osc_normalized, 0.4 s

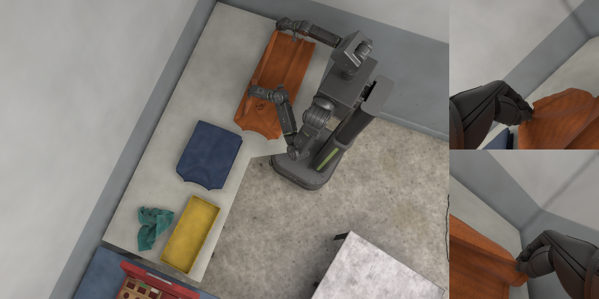R 544 -354 885, 43 -2 -90, 90 -3 43, 0, tips 12 31 105, 18 42 105, 5 45 106, -11 38 103, -24 40 92. L 447 128 972, 43 5 -90, -90 -10 -43, 0, tips 12 -35 105, 18 -43 106, 4 -42 106, -11 -38 102, -23 -40 92. Base. Camera 67 918 2825, 17 -22 -96, -85 -53 -3

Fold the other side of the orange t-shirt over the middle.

[-0.062, -0.010, -0.080, -0.007, -0.068, 0.000, 1.00, 0.000, 0.000, 0.000, 0.000, 0.000, 0.000, 0.000, 0.000, 0.000, 0.000, 0.000, 0.000, 0.000, 0.000, 0.000, -0.246, -0.037, -0.152, 0.013, -0.075, -0.035, 1.00, 0.000, 0.000, 0.000, 0.000, 0.000, 0.000, 0.000, 0.000, 0.000, 0.000, 0.000, 0.000, 0.000, 0.000, 0.000, 0.000, 0.000, 0.000]
